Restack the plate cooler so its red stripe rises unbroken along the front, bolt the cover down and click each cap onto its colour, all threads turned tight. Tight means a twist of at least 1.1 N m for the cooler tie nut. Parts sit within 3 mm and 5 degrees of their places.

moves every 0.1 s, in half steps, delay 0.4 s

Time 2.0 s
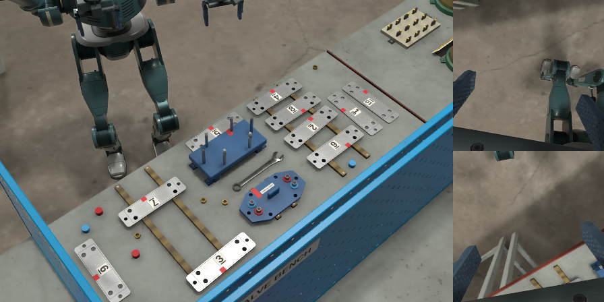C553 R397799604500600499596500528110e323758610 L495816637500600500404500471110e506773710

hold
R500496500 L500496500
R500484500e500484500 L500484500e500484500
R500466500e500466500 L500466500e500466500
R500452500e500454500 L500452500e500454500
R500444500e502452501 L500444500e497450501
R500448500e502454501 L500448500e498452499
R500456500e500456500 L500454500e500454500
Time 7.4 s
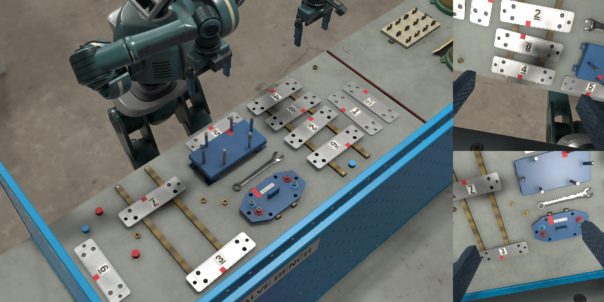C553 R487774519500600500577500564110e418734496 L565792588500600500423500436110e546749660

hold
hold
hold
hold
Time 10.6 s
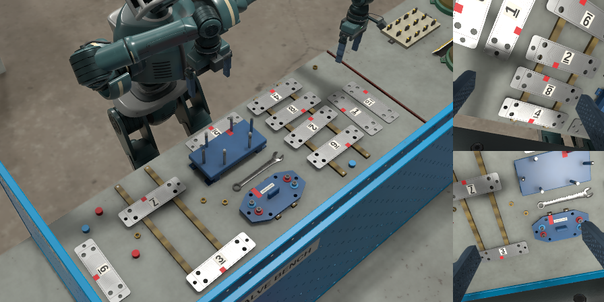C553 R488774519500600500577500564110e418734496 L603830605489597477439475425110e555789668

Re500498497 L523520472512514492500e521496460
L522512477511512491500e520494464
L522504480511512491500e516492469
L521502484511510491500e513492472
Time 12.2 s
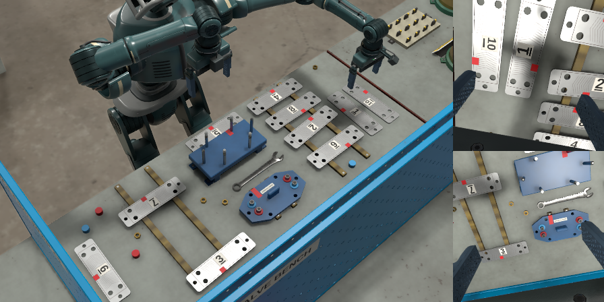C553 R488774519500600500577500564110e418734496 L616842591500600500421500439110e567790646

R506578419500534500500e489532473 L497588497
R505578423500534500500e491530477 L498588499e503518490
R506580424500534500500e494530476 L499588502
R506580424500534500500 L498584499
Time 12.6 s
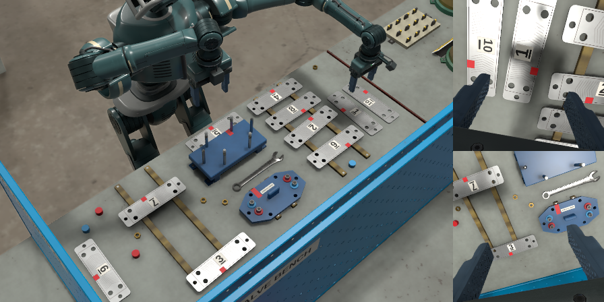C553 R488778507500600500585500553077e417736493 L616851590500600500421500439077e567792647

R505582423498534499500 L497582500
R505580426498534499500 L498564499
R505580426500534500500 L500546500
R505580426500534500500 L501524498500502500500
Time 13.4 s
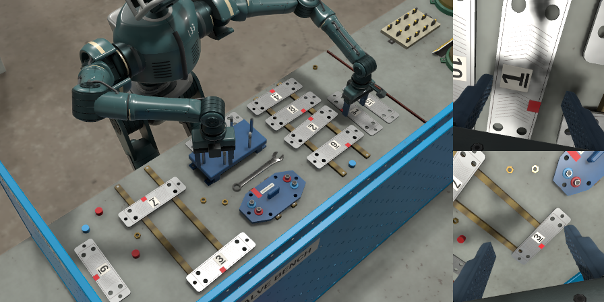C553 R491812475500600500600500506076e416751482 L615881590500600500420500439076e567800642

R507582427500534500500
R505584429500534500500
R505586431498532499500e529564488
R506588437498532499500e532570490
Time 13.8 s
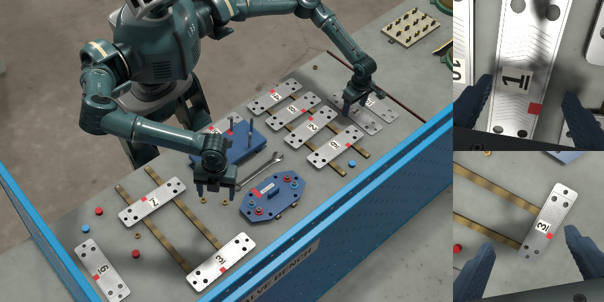C553 R492829460500600500598500482076e420759478 L615882590500600500420500440076e567801641

R507590445498532499500
R504578464500528500500
R503560481500520500500
R501532493
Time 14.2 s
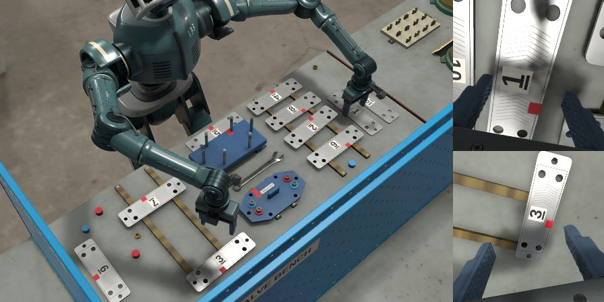C553 R493846445500600500591500459076e426771475 L615881590500600500420500440076e567801641

R501512498497504500500
hold
hold
L505512504499498502500
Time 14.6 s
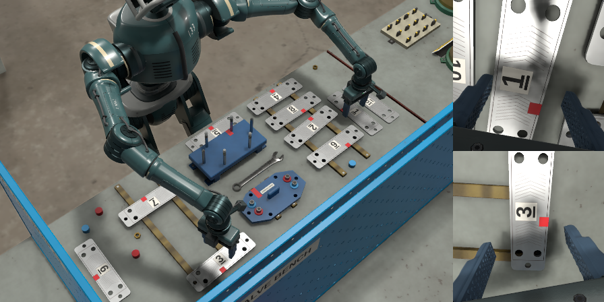C553 R493861438500600501582500443076e432783475 L615882590500600500420500440076e567801641

L510524506499496502500
L510530506
L505526504
L502514501
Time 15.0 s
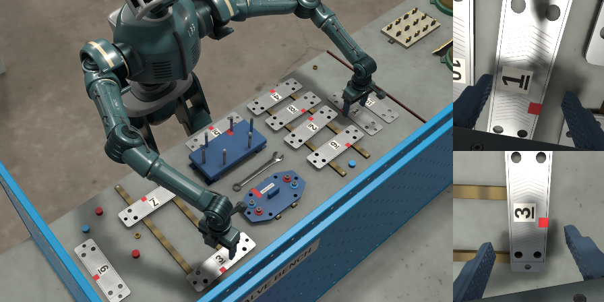C553 R494862438500600500582500442076e432784475 L615882590500600500420500440076e567801641

L500504500
hold
L500500500500500500460
L499500502500500500460
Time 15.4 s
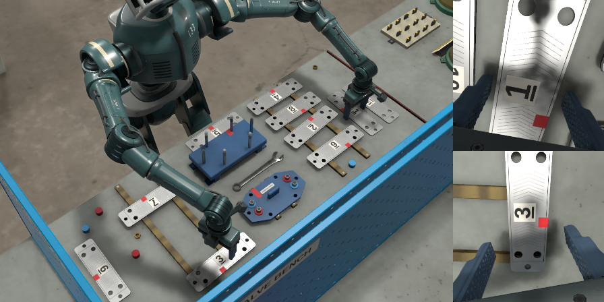C553 R494862438500600500582500442076e432784475 L617887591499600500421499438076e568803639

L499500502500500500460
L500500500500500500460
L500500500500500500490
L500500500500500500490
L500500500500500500490
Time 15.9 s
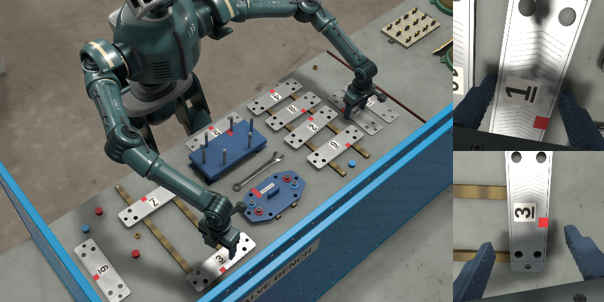C553 R494862438500600500582500442076e432784475 L617887591499600499421499438064e568803639

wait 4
R500508500 L498476499500502500500
R501516498500502500500 L494450495500506500500
R500524500501512498500 L475426487500516500500
R501526498501522498500 L449420473500528500500
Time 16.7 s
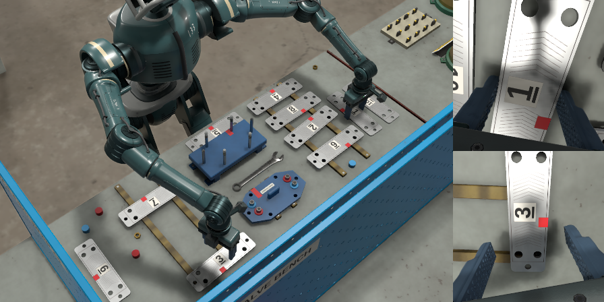C553 R494862438500600500582500442076e432784475 L617887591499600499421499438063e568803639

R501528498500528500500 L426430464500534500500
R502528501500530500500 L410446458500536500500e496478520
R502526501500530500500 L401458456502538501500e497482513
R500528500500530500500 L397460455500538503500e499490504
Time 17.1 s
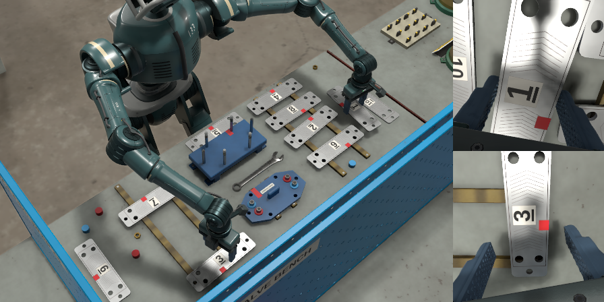C553 R494865438501600500579500438076e433786475 L613877589499600500416499445063e567800643

R501528498500530500500 L398464453499536502500e501492498
R500524500500528500500 L398464453499536502500
R500520500500522500500e502518501 L398464453502536501500
R500516500500522500500e500518500 L398464453502536501500
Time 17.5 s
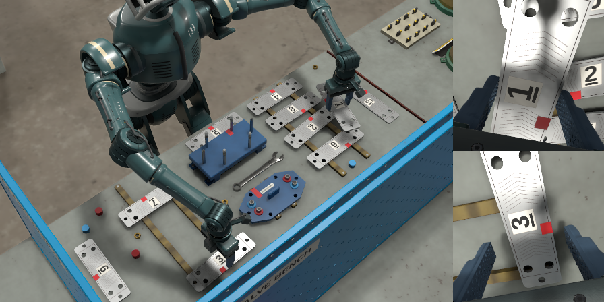C553 R494871438500600500564500423076e434789476 L595865581500600500405500469063e566795648

R500510500500554500500 L397466452500538500500
R500506500500592500500 L398468453500536500500
R500502500500612500500 L397468455502536501500
R500504500500616500500 L395470454500536503500
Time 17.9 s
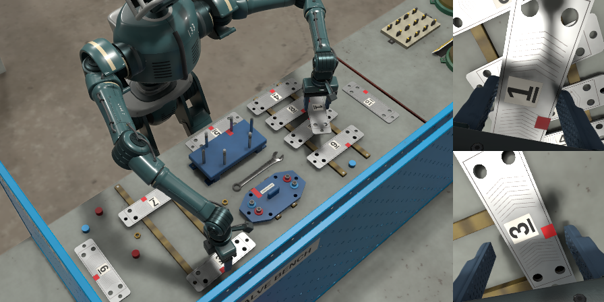C553 R494876438501600500548500413076e436792476 L573858571500600500400500495063e567794646

R500504500502616501500e500506500 L395472456499536502500e506490424
R502504501502616501500 L394476458500536500500e507486414
R500504500502616501500 L394478458500536500500
R501504498500616500500e503504500 L391480458502536501500
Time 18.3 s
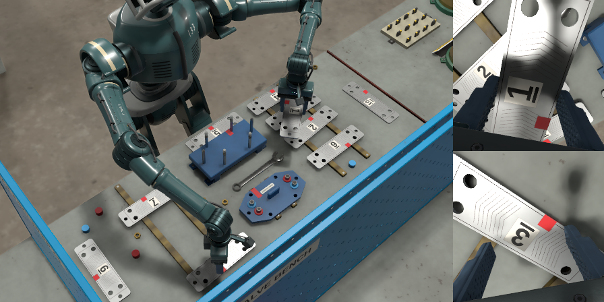C553 R494877438501600500486500401076e436793476 L552851562500600501402500521063e569793636

R500504500500618500500 L391484458502536501500
R497504500500616500500 L391490458500538500500
R498504499502616501500 L393500460499536502500
R500504500502616501500e502506501 L399512465499534502500
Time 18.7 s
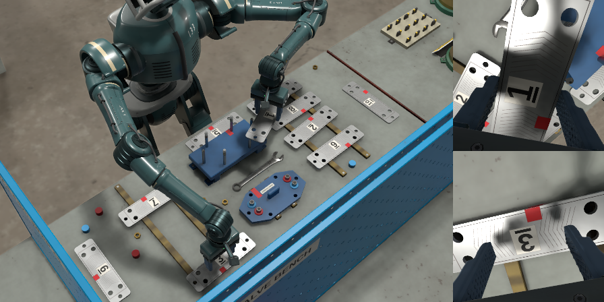C553 R494878438500600500418500443076e437794477 L530846553500600501411500546063e571791618

R502504501502616501500 L425530474500530500500
R500504500500608500500 L458542485500522500500
R500502500499570502500 L484532494500512503500
L497512497499504502500
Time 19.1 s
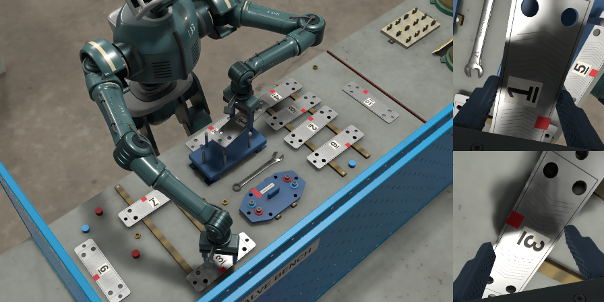C553 R494879438501600500403501522076e437794477 L507845545500600501426499567063e566791595

R500500500500504500500
hold
L502500501
L502510504
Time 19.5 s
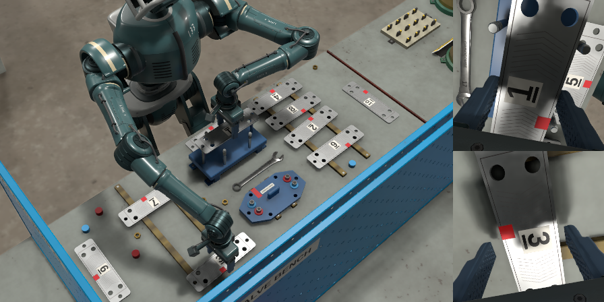C553 R494879438500600500433500575076e437795477 L499852542499600501436499577063e561795584

L502522504502500501500
L500530503
L502532501e500514503
L500546500e500520503
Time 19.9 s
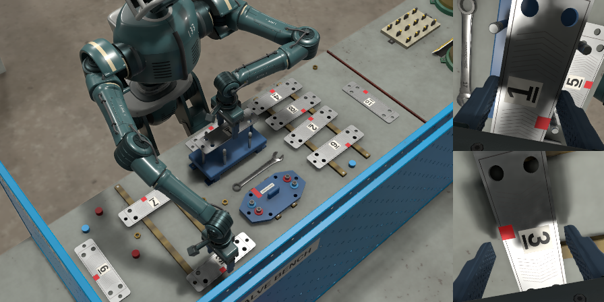C553 R494879438501600500434501575076e437795477 L499852542500600501436499577063e561795584

L500558500e497524500
L500564500
L500560500
L500546500
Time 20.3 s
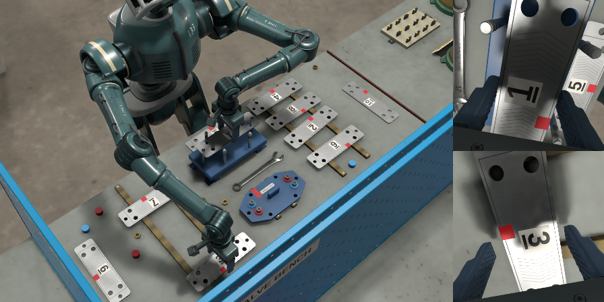C553 R494879438501600500434500575076e437795477 L500858543499600501436498576063e561798585

L502530501
L502514501
hold
hold
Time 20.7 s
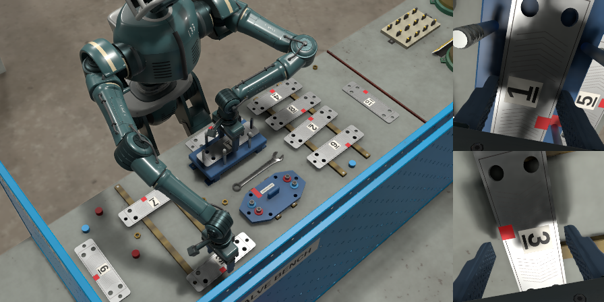C553 R494879438501600500434501575076e437795477 L499871543499600502436498576063e560804585

L499502502500500500513
hold
L499502502
hold
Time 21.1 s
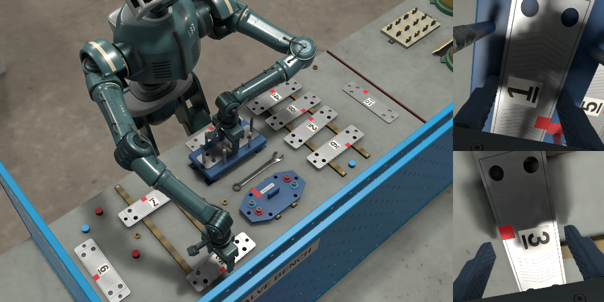C553 R494879438501600500434501575076e437795477 L500874543499600501436499576063e560806585

L503490497
L506468490
L521454466500498500500
L542456438
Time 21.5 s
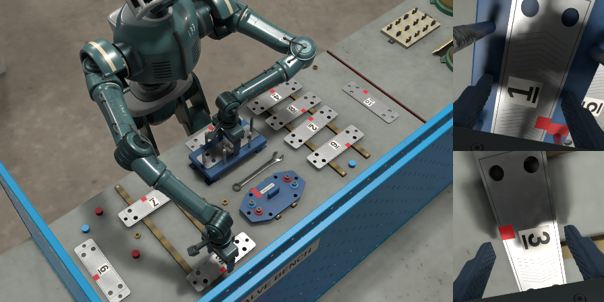C553 R494879438501600500434501575076e437795477 L500874543499600501436499576075e560806585

L560468420500498500500
L574480416
L586492426500498500500
L597500443e505492507
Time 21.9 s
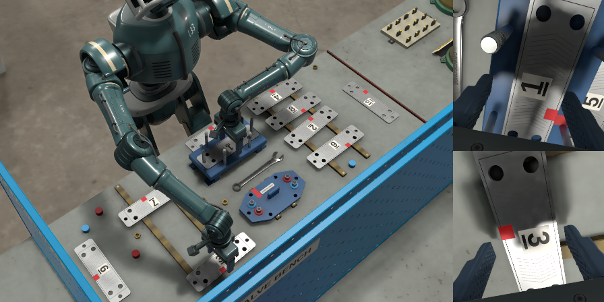C553 R494879438501600500434501575076e437795477 L502867538499600501435498576076e560803585

L604506473498498499500e515492526
L608508505498498499500e524496546
L603510539500498500500e531498568
L592512564500498500500e534496586
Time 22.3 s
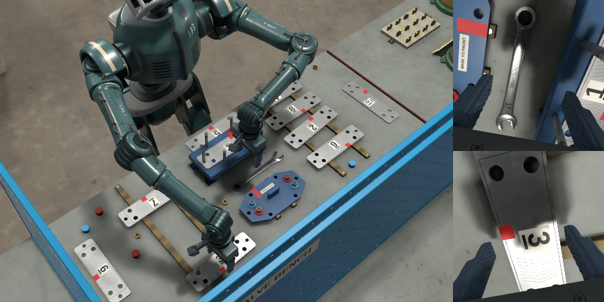C553 R494879438501600500434501575076e437795477 L518864522498600501434498575076e560800583

L581512581500498500500
L573510590500498500500
L566512595500498500500
L562512597500498500500
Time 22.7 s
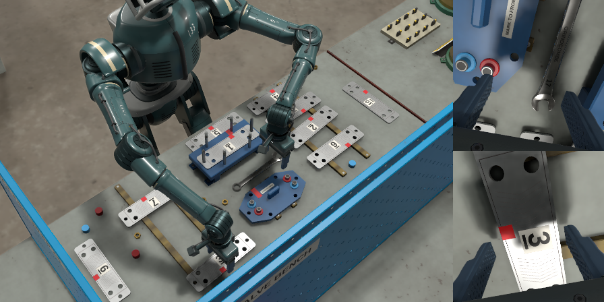C553 R494879438501600500434501575076e437795477 L540866525498600501433498574076e564799592

L564514598
L562514597500498500500
L561520596e492488590
L560528593502498501500
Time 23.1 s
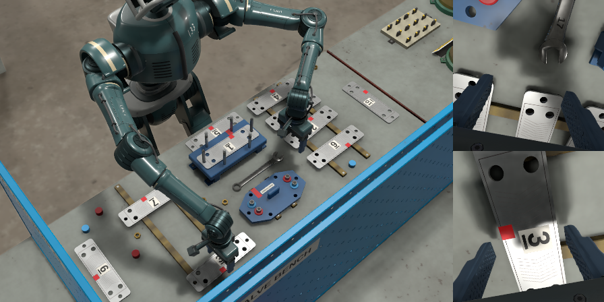C553 R494879438501600500434501575076e437795477 L555868543499600500432499574076e570799612

L551538577502498501500
L534546552
L519538527
L508520509
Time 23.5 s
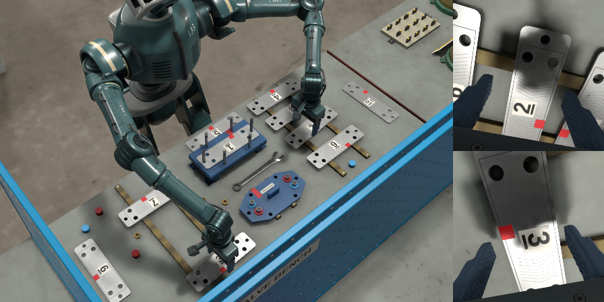C553 R494879438501600500433501575076e437795477 L568872563499600500431500573076e569798634

hold
hold
hold
L500508497498498499500
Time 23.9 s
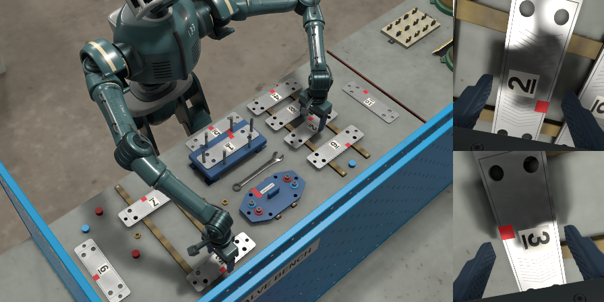C553 R494879438501600500434501575076e437795477 L575880573498600500431499572076e567798642

L500516497
L501520498
L501518498
L500512500
hold
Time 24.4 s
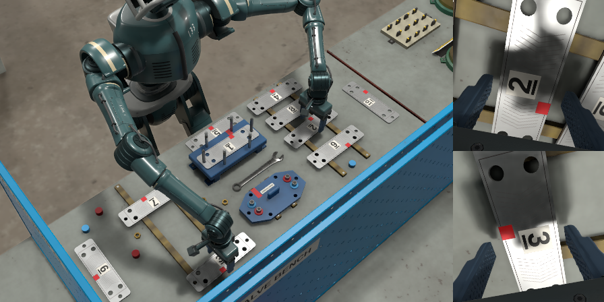C553 R494879438501600500434501575076e437795477 L575881573499600500430500572076e567799642

hold
L500500500500500500460
L500500500500500500460
L500500500500500500460
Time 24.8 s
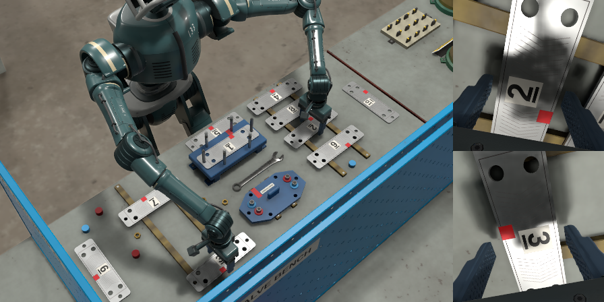C553 R494879438501600500434501575076e437795477 L575884572499600500430500571076e568800641

L500500500500500500460
L500500500500500500490
L500500500500500500490
L500500500500500500490
hold
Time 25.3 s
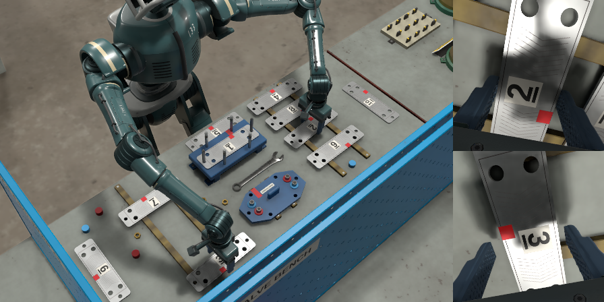C553 R494879438501600500434501575076e437795477 L575884572499600500430500571063e568800641

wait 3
L497474500
L493448499
L481418495
L468402491502502501500
L455396491
L443402486500502500500
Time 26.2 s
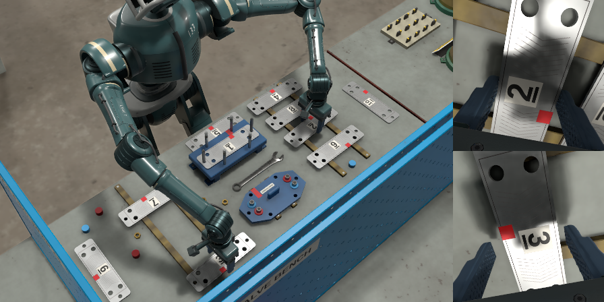C553 R494880438500600500434500575076e437795477 L575881572499600499430500571063e568800642

L429412479500502500500e507472485
L418424473
L409438465502502501500
L404454461500504500500
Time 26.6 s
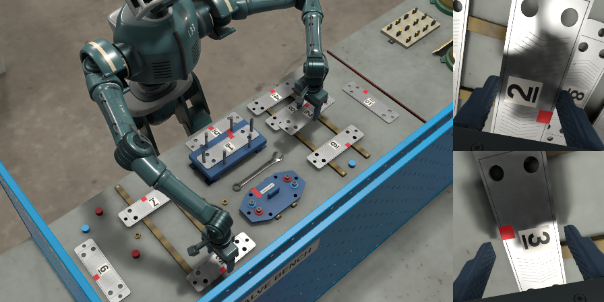C553 R494879438501600500434500575076e437795477 L567861571499600500431499572063e567795645

L398468456
L397478455
L397490452502502501500
L395498451e496488387
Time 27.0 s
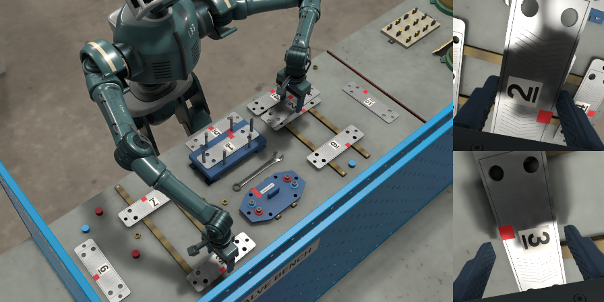C553 R494879438501600500434500575076e437795477 L550847565499600500432499573063e569790639

L395504451500504500500
L397506452
L399514452499502502500
L405524454499502502500
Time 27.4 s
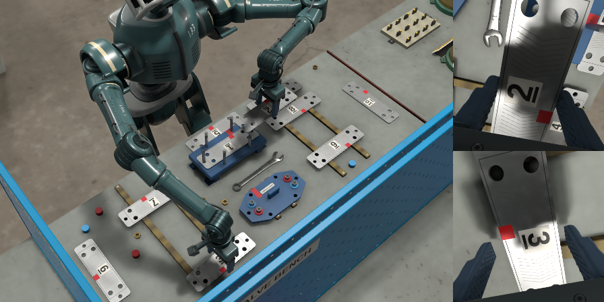C553 R494879438500600500434501575076e437795477 L529843556499600501433499575063e571789620

L431536468
L460542482500502500500
L484530494
hold
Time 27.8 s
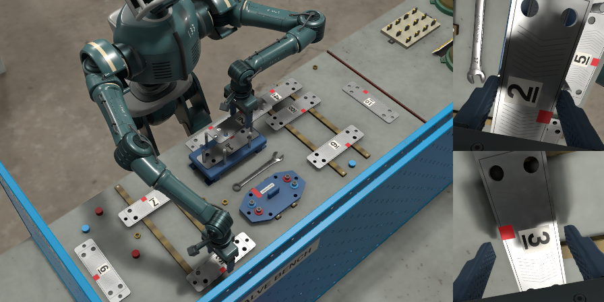C553 R494879438501600500434501575076e437795477 L507845546499600501435498576063e566788596

hold
hold
R502508504 L501514498
R504516508500502500500 L501528498
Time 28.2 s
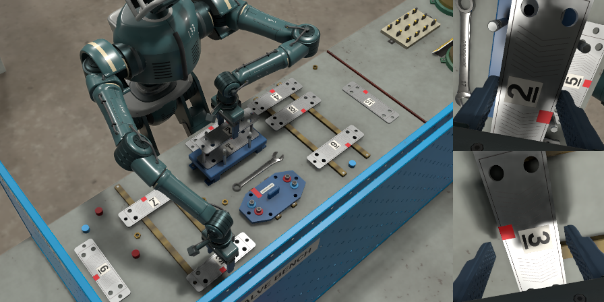C553 R494879438501600500433501575076e437795477 L499852542499600502435498576063e561792584

R504522508 L502542501
R502518504500500500460 L502548501
R502512501500500500460 L502562501
R502504501500500500460 L500570500e496532499
R500500500500500500460 L500560500
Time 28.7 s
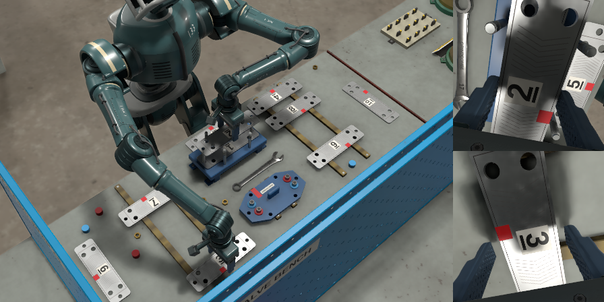C553 R495881439501600500434501575076e437796477 L499856542499600501435498576063e561794584

R500500500500500500490 L500542500
R500500500500500500490 L500520500
R500500500500500500490
hold
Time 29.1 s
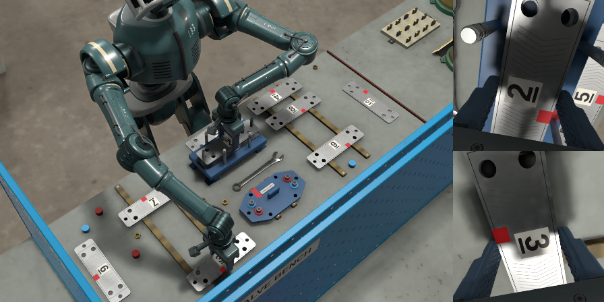C553 R495883439500600500434500575063e438797478 L499869542499600502435498576063e561801584

hold
hold
hold
L500502500499500502513
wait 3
R500490503 L500488500
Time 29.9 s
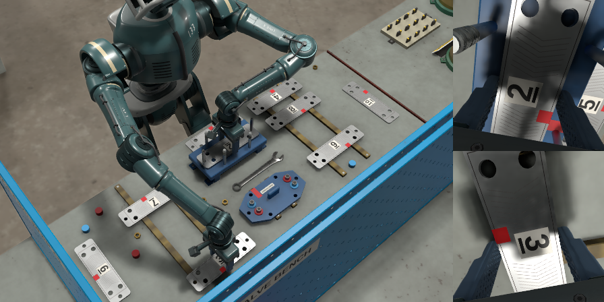C553 R495883439500600500434500575063e438797478 L499872542499600502435498576063e560803584

R501468508500496500500 L500466500
R502444525500488500500 L502438501
R504430548500476500500 L502414507
R506428568500466500500 L516406519
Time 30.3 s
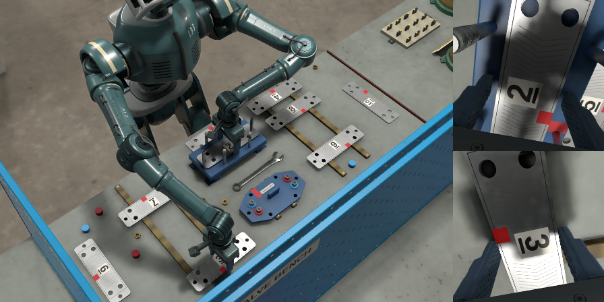C553 R495883439501600500434501575063e438797478 L499873542498600501435498576076e560804585

R507432579502464501500 L533412536
R509438586502462501500 L551434554
R509442591502462501500e493470499 L565462568500502500500e536472603
R509444591500462500500e486458504 L573490575
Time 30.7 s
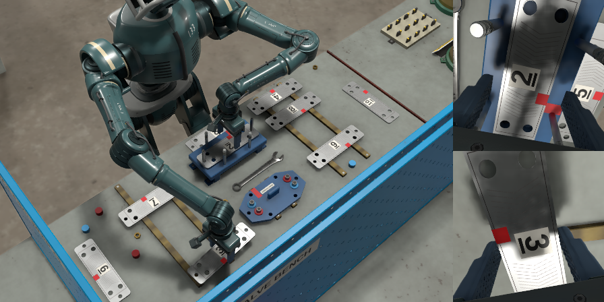C553 R495874445501600500428501569063e434788476 L500861543498600501435498576076e562798585

R506448592500464500500 L575508576
R506448592500462500500 L575520576
R505456596502462501500 L573532577
R507458597502462501500 L570538575
